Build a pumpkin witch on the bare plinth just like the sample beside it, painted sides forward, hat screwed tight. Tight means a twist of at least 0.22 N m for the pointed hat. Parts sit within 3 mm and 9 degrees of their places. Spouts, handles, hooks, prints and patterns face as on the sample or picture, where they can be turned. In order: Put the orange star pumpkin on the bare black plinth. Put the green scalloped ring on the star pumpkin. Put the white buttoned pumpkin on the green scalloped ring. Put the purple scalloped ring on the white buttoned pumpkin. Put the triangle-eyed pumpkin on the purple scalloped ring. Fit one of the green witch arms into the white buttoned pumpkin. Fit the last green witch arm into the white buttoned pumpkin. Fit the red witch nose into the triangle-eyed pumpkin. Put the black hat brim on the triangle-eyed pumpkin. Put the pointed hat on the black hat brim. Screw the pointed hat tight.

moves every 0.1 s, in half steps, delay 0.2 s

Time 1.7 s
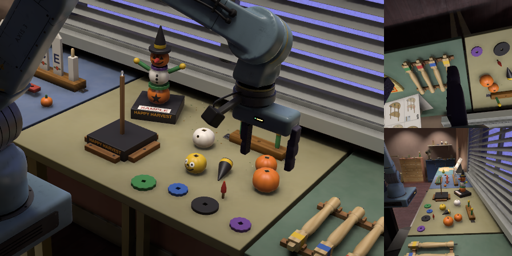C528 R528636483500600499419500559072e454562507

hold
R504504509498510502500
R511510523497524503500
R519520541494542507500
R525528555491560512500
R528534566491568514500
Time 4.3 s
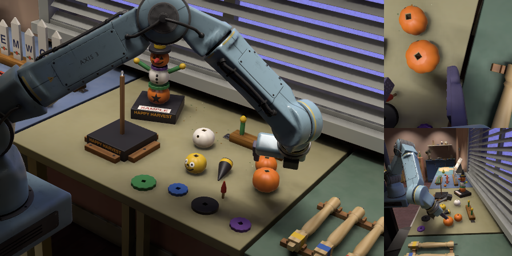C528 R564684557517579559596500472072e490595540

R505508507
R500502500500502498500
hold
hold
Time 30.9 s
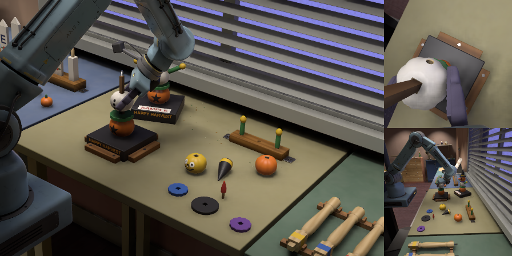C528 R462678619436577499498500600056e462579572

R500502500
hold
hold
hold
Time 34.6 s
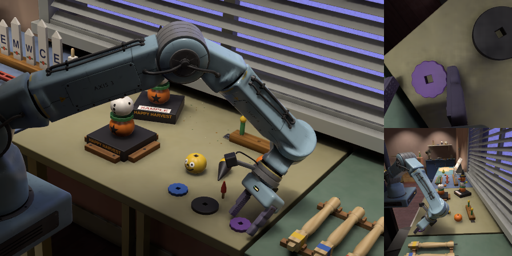C528 R531704533442576472457500590065e499612537

hold
R500498500500500500460
R500500500500500500460
R500500500500500500460
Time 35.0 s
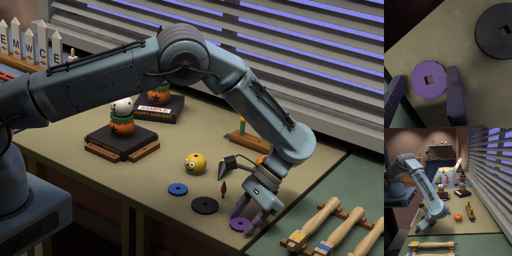C528 R531705533442577472457500590052e499613537

R500500500500500500490
R500500500500500500490
R500500500500500500490
hold
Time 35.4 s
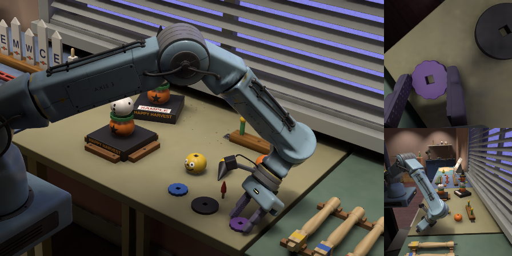C528 R531705533442577472457500590045e499612537

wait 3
R492476508500504500500
R481452522500510500500
R458434550500522500500
R438428574500534500500
R427426586500540500500
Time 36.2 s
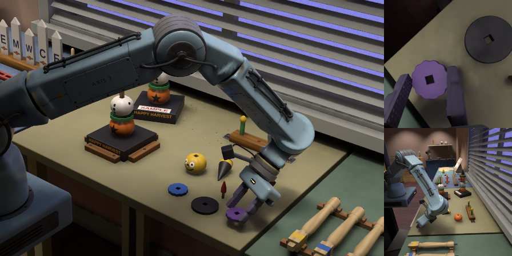C528 R528698536441577475462501593045e497608537

R424428589502542502500e451424507
R424434589502542502500e449430507
R422436591500542502500e442430511
R422436593500540500500
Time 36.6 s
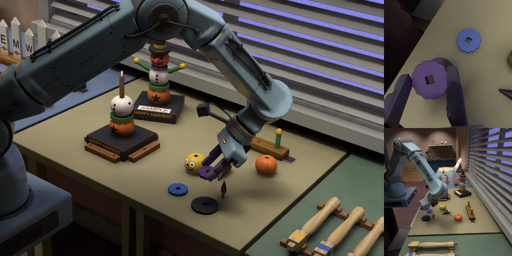C528 R513683555436577494491500600045e488591540

R423438593502540500500
R423438593502542500500
R424440591502542502500
R422440593500542502500
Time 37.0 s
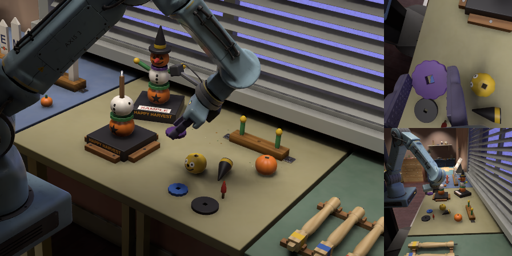C528 R494668577438577516525500597045e470573544

R423442593500540500500
R423444595500540500500
R424448591502540500500
R438458574502534500500
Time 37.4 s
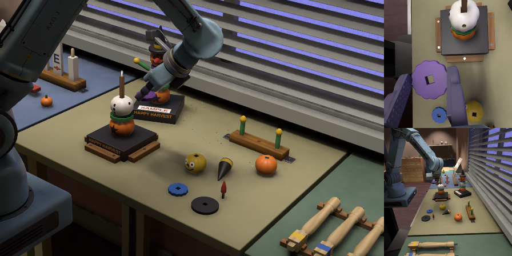C528 R479657595445577531550500587045e457564547

R455468555502524500500
R477484530500512500500
R493496511500504500500
hold
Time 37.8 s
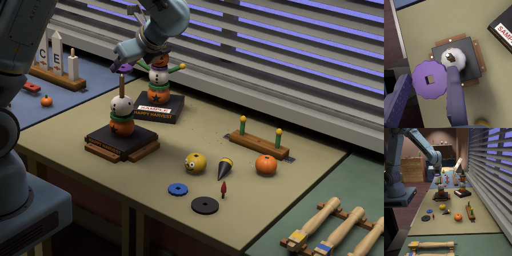C528 R467649609453577543567500574045e442557549

hold
R498502510500502500500
R497504522
R497508532500502500500
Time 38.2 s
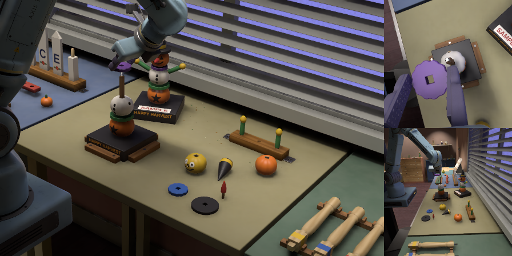C528 R467648610453577544568500573045e442557549

R498512534500504500500
R499514524500504500500
R500514510
R500518502
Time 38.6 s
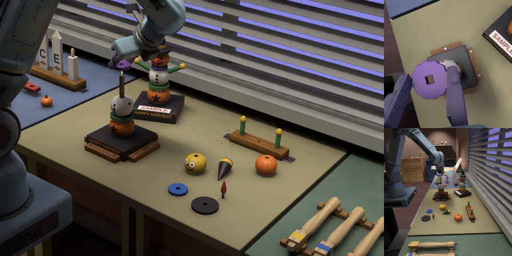C528 R467651616454577545570500572045e443558552

R500524500
R500522500
R500518500
R500514500
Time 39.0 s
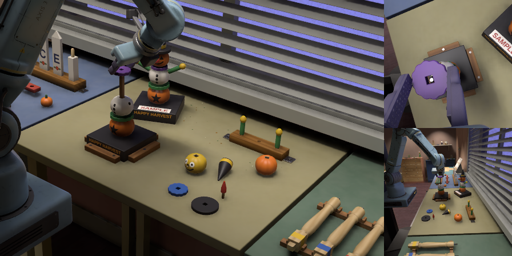C528 R467655617454577545570500571045e445560554

R500510500
R500508500
hold
hold
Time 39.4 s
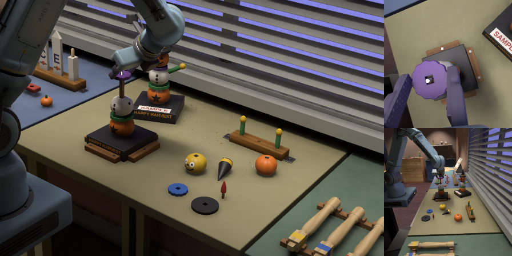C528 R467657617454577545570500571045e446561555

hold
R498516500
R498536500
R500554500
R500560500
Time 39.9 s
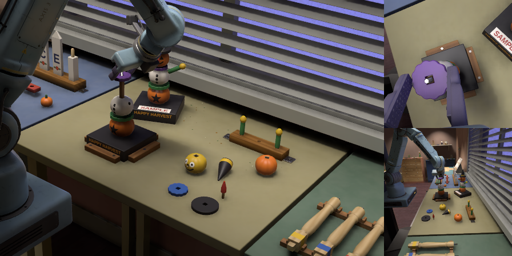C528 R467660617455577545570500571045e448562556

R500544498
R500524498500500500513
hold
R498504500
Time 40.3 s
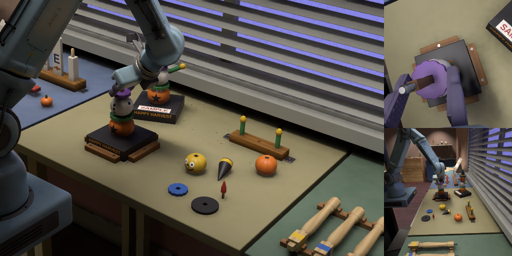C528 R467670617454577545570500571045e453566559

R498500500
hold
hold
R507490495
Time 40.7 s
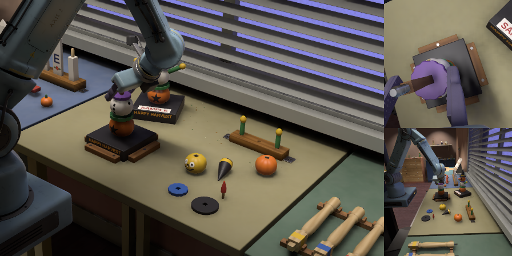C528 R467671617454577545570500571058e454567560

R519478490
R538464478500506500500
R559458466500516500500
R585476458500538500500
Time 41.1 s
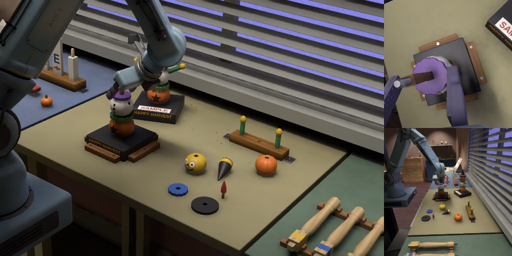C528 R468669616454577545570500571058e454566559

R613502456500558500500e522502466
R621520456500568500500
R623526456500570500513
R623530456500570500500
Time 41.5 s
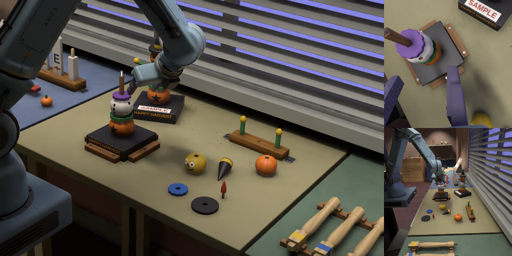C528 R486664608468577555586500550058e455564552

R623534454500570500500
R623534454500570498500
R621536454500570498500
R621540454500570500500
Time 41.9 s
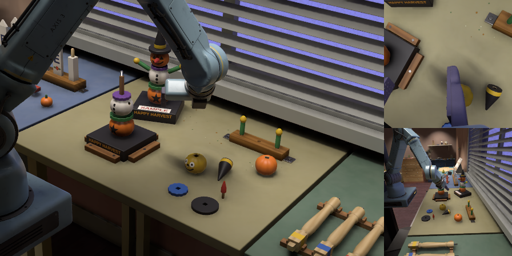C528 R516671597503577564600500494071e464570549

R619542453500570500500
R617548453498570498500
R613550454498568498500
R593544462500558500500
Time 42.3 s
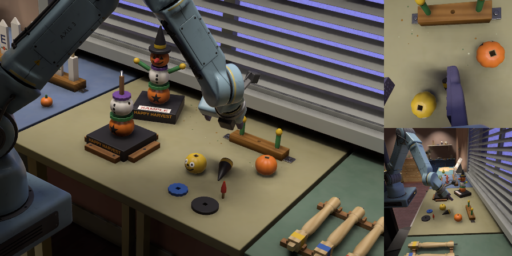C528 R539678588531577556587501451071e471576551

R570536473500544500500
R536520486500524498500
R511508496
hold
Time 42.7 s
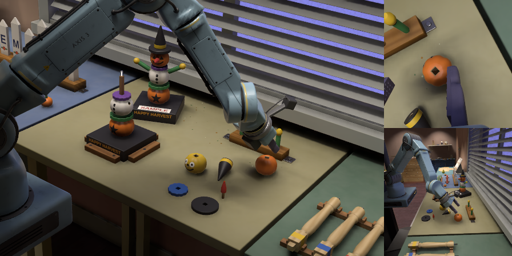C528 R559688579552577538559500419071e479586557

hold
hold
hold
R500510502
